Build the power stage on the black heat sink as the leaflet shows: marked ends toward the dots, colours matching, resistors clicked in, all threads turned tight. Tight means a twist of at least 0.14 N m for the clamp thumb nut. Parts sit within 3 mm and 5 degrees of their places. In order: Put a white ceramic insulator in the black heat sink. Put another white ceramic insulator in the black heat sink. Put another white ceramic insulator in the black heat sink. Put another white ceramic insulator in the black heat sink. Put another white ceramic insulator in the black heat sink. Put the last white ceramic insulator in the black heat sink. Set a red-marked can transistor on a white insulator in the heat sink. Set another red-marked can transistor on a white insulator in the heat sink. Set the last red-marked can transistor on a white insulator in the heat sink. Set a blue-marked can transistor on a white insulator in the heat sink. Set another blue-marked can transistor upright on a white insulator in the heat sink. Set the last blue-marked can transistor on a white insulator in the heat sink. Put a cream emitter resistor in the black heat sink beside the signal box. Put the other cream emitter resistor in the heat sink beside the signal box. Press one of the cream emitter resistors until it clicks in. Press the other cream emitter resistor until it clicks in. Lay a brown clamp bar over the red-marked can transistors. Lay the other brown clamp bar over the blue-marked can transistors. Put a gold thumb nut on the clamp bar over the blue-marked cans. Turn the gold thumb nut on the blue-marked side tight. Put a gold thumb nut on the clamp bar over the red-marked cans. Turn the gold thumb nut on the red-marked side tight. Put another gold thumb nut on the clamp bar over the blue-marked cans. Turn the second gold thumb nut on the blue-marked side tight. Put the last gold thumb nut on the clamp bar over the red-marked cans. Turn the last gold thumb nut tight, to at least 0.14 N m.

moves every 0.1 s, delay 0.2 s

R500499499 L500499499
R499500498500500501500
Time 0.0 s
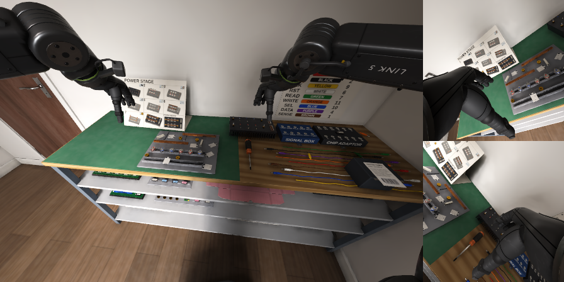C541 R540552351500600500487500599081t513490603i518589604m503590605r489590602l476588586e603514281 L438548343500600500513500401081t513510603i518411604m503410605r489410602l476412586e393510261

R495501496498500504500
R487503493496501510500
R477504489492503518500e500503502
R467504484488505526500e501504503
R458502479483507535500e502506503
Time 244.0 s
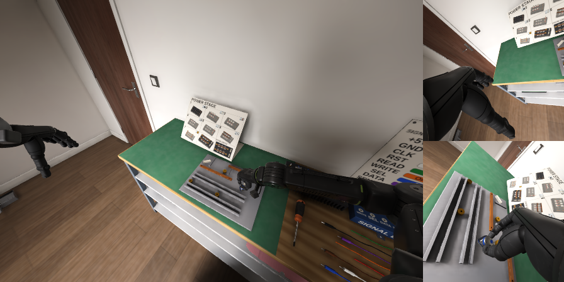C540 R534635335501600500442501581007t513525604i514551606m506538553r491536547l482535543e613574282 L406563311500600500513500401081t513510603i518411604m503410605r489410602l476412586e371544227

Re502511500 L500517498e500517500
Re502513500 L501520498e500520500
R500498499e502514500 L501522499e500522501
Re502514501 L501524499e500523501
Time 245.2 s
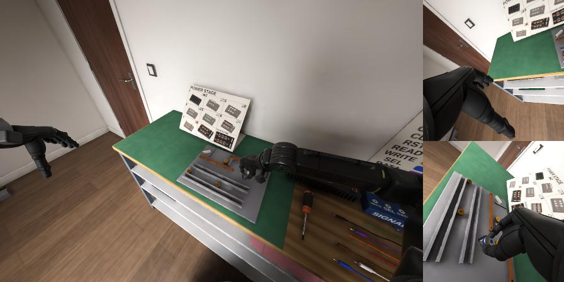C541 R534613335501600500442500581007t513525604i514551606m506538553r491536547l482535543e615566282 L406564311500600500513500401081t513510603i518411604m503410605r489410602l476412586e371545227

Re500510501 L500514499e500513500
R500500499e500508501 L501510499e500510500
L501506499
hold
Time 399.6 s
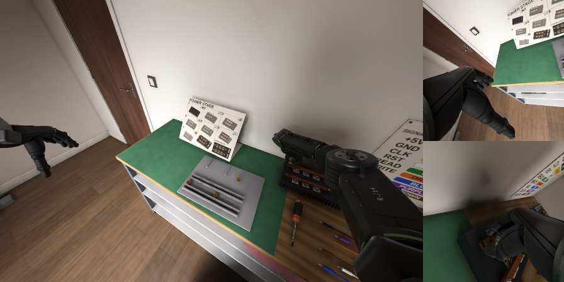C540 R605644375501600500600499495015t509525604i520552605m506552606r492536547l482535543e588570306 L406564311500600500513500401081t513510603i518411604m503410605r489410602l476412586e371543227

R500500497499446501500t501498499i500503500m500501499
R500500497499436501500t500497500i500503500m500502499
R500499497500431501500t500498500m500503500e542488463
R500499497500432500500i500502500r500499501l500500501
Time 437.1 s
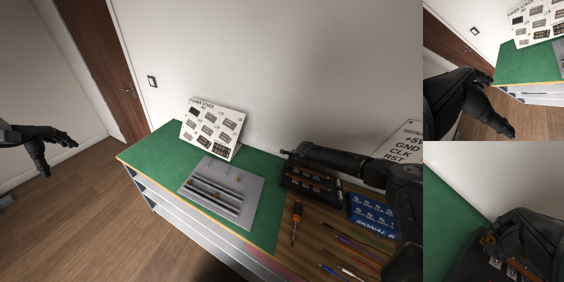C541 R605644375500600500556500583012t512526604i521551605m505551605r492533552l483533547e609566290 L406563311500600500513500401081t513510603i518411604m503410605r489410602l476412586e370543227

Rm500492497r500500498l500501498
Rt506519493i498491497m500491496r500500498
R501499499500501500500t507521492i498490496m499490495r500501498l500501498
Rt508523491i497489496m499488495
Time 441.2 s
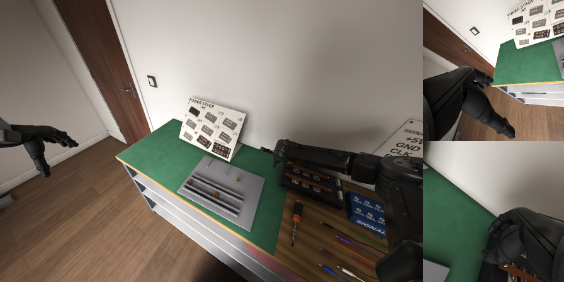C541 R579639369500600500556500583032t512516604i520561605m505561605r492534555l482533550e607564292 L406563311500600500513500401081t513510603i518411604m503410605r489410602l476412586e371543227

R455500489500476500500
R455500490500476500500e494500506
R454499490500476501500e493499507
R454499489500476501500e491499509
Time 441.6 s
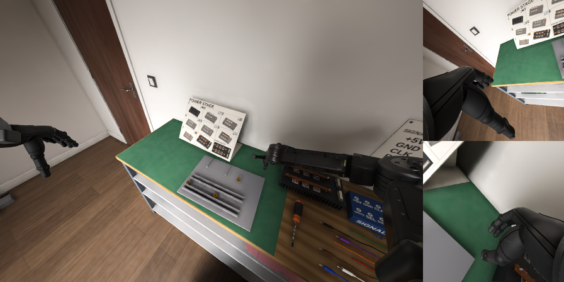C541 R564639366501600500530500595032t512516604i520561605m505561605r492534555l482533550e606565293 L406563311500600500513500401081t513510603i518411604m503410605r489410602l476412586e371543227

R455499489500476501500e491499509
R455500489500476500500
R456504489500477500500
R461516491500479500500
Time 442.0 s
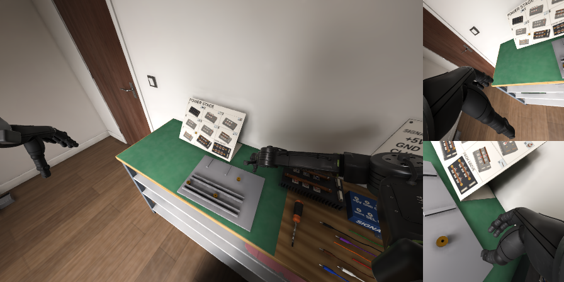C541 R549639363500600500503500600032t512516604i520561605m505561605r492534555l482533550e603564296 L406563311500600500513500401081t513510603i518411604m503410605r489410602l476412586e371543227

R468528492499483501500
R480532494499489501500
R490528497
R497520498
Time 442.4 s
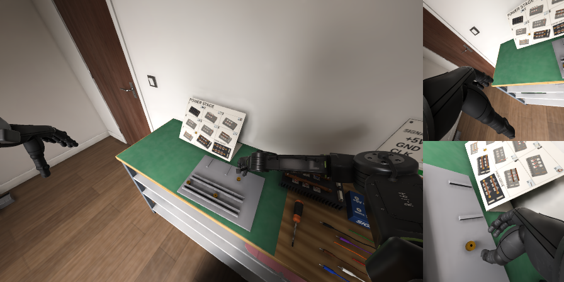C541 R537646360500600500482500598032t512516604i520561605m505561605r492534555l482533550e598568300 L406563311500600500513500401081t513510603i518411604m503410605r489410602l476412586e371543227

R499513498501499500500
R501506499
R501503499
hold
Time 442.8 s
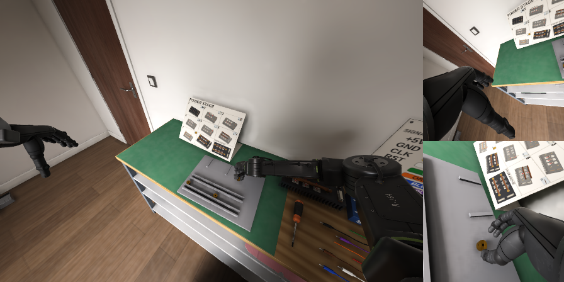C541 R536652360500600500480500598032t512516604i520561605m505561605r492534555l482533550e596571300 L406563311500600500513500401081t513510603i518411604m503410605r489410602l476412586e371543227

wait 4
R501499499
hold
hold
R502505500500498500500
R502510500500496500500e496502502
R502514499500496500500e495504502
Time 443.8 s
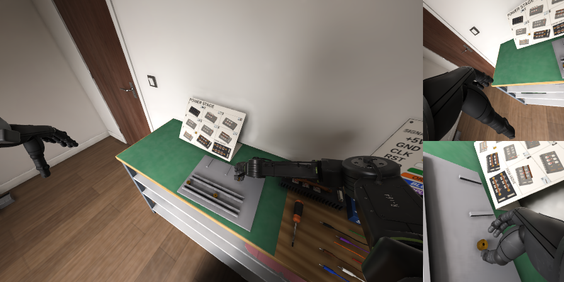C541 R536652360500600500480500598032t512516604i520561605m505561605r492534555l482533550e596572300 L406563311500600500513500401081t513510603i518411604m503410605r489410602l476412586e371543227

R502515499e495505502
R501512499
R500509499
hold
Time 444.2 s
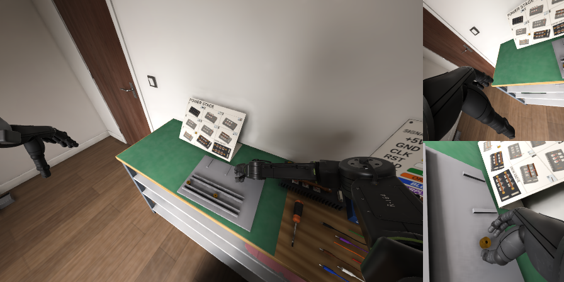C541 R537657360500600500476500597032t512516604i520561605m505561605r492534555l482533550e595573300 L406563311500600500513500401081t513510603i518411604m503410605r489410602l476412586e371543227

hold
hold
hold
Rt501504500i500496500m500495500
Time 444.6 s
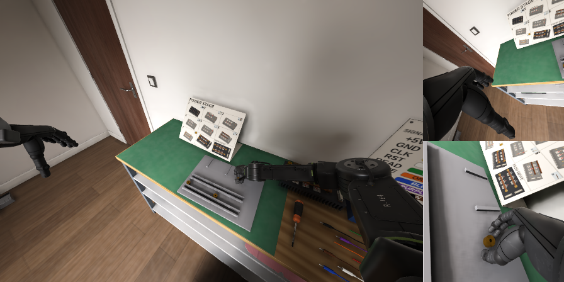C541 R536659360500600500476500597032t512516604i520561605m505561605r492534555l482533550e594574300 L406563311500600500513500401081t513510603i518411604m503410605r489410602l476412586e371543227

hold
Rt500504500i500496500m500495500
Rt500503500i500496500m500495500
Rt500503500i500496500m500495500
Rt500503500i500496500m500495500
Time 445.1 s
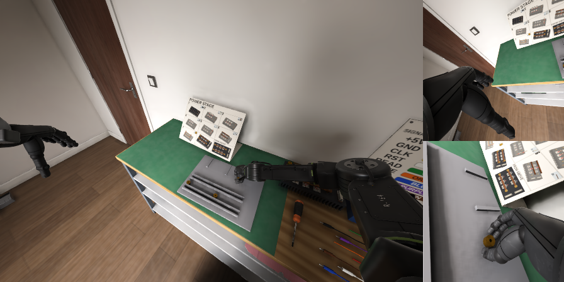C541 R537659360500600500476500597023t513521604i520556605m505555605r492534555l482533550e594574300 L406563311500600500513500401081t513510603i518411604m503410605r489410602l476412586e371543227

Rt500503500i500496500m500495500
Rt500504500i500496500m500495500
Rt500499500i500496500m500500499
Ri500495500
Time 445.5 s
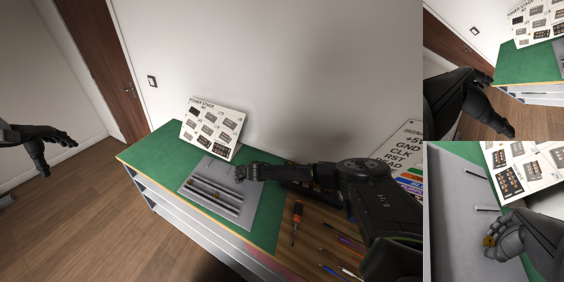C541 R537659360500600500476500597016t513522604i520552605m505551606r492534555l482533550e594574300 L406563311500600500513500401081t513510603i518411604m503410605r489410602l476412586e371543227

Rt500504500i499499500m500497499
Rt501511498i499498499m500493499r500500499l500500498
Rt501512498r500500497l501500498
Rt501509498m500495498
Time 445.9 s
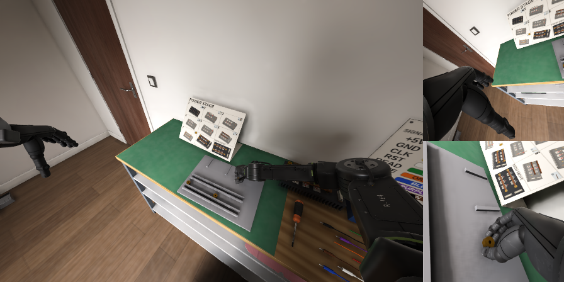C541 R537658360500600500476500597015t513522605i520550605m505550606r492534555l482533550e594574300 L406563311500600500513500401081t513510603i518411604m503410605r489410602l476412586e371543227

Rt501510497i499497498m499495497l501500498
Rt501511497i499496499m499494497r500500498
Rr500500498l500500498
Rt500511497r500500498l500500498
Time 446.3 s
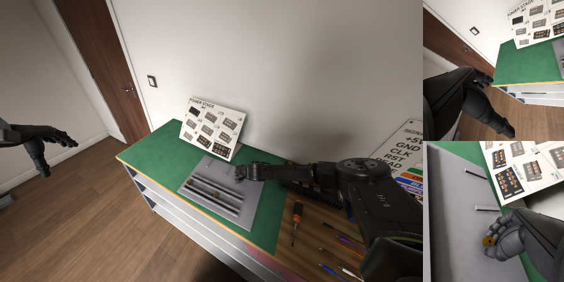C541 R537659360500600500476500597014t513524604i520550605m505549605r492534552l483533547e594574300 L406563311500600500513500401081t513510603i518411604m503410605r489410602l476412586e371543227

Ri499495498m500494497r500500498
hold
R501499499t500512497m500493497r500501498l500501498
R501495499
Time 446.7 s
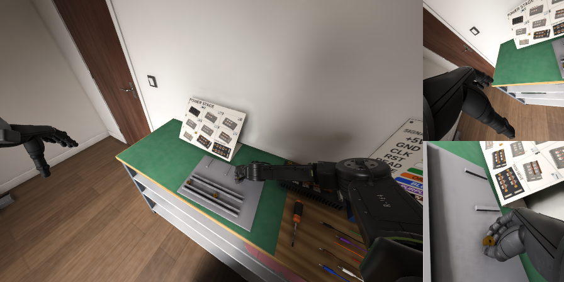C541 R537659360500600500476500597013t513524604i520550605m505549605r492533550l482533545e594574300 L406563311500600500513500401081t513510603i518411604m503410605r489410602l476412586e371543227

R501488499
R500479499r500501499l500501499
R501470499500499500500t501513496
R506459499500497500500i499495498
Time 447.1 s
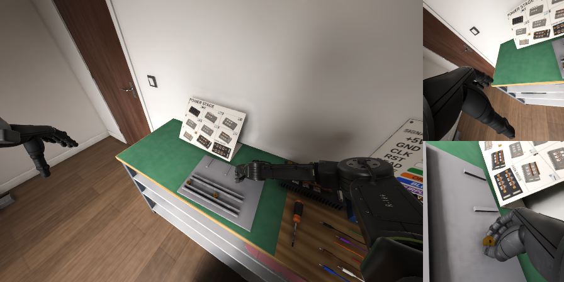C541 R537655360500600500476500597013t512524604i520550605m505549605r492534548l482534544e596572300 L406563311500600500513500401081t513510603i518411604m503410605r489410602l476412586e371543226

R514452499500493500500m500492497r499501499l500501499e519469492
R525459498499487501500t501514496i499494498m500492496
R536473498499481500500m500491496
R543487498499478500500
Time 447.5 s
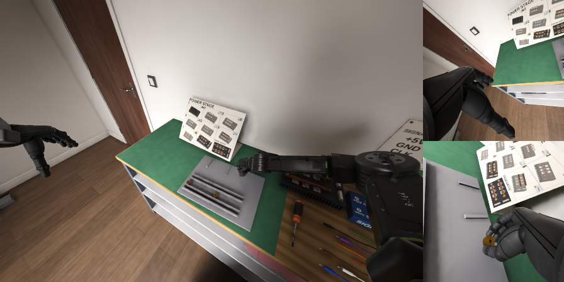C541 R541642360500600500469500595013t513524604i520550605m505549605r491536547l482535543e602563297 L406563311500600500513500401081t513510603i518411604m503410605r489410602l476412586e371543226

R546494498500476500500
R546497498500476501500
R547498499501476500500e515498483
R547499500501476500500
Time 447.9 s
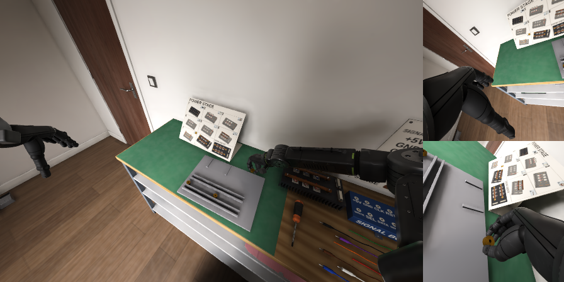C541 R555639360500600499444501583013t513524604i520550605m505549605r491536547l481535542e609557291 L406563311500600500513500401081t513510603i518411604m503410605r489410602l476412586e370543227

R546499499500476500500
R545499498500475501500
R545498497500475501500
R545498497501475501500
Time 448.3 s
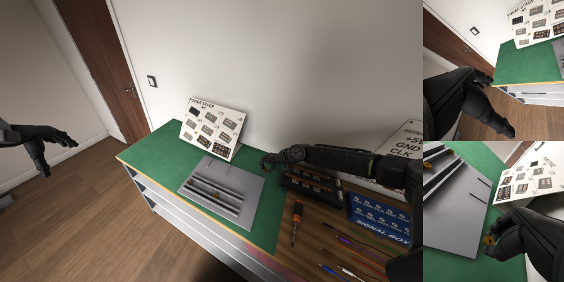C541 R571639360501600499424502565013t513524604i520550605m505549605r491536547l481535542e613560285 L406563311500600500513500401081t513510603i518411604m503410605r489410602l476412586e370543227

R544499498501475501500
R542499498501476501500
R539500498500478500500
R532503498500483500500
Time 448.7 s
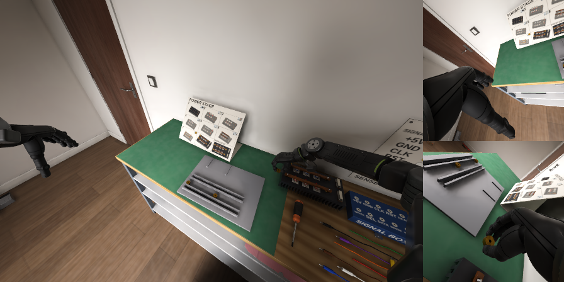C541 R586638359500600500409500541013t513524604i520550605m505549605r491536547l481535542e613565285 L406563311500600500513500401081t513510603i518411604m503410605r489410602l476412586e370543227

R522505498500488500500
R513506498500492500500
R507504499
R504502499500497499500
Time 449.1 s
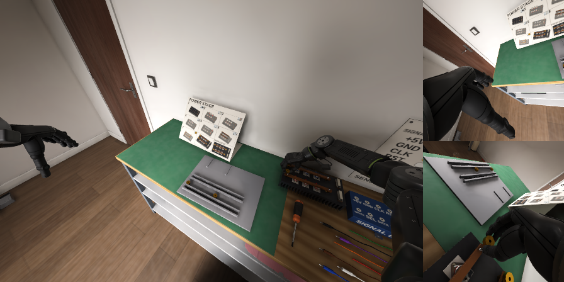C541 R595640359499600500403499525013t513524604i520550605m505549605r491536547l481535542e609568288 L406563311500600500513500401081t513510603i518411604m503410605r489410602l476412586e370543226

hold
hold
hold
hold
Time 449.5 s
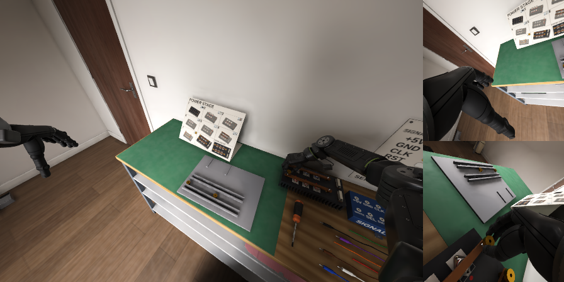C541 R596641359500600500403500523013t513524604i520550605m505549605r491536547l481535542e608569289 L406563311500600500513500401081t513510603i518411604m503410605r489410602l476412586e370543227

R500500499501501500500
hold
R500502498
R500503498
R500504499501500500500
R500504499
